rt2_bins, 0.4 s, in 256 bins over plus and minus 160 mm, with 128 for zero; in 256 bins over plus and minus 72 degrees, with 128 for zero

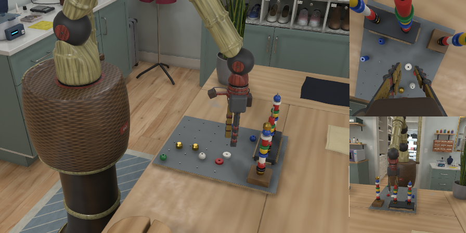R 618 3 95, -1 0 -100, 33 -94 0, 41. Base. Camera 800 -1042 833, -30 79 -53, 94 35 0

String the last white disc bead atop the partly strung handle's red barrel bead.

0 121 124 120 128 128 132 176 128 128 128
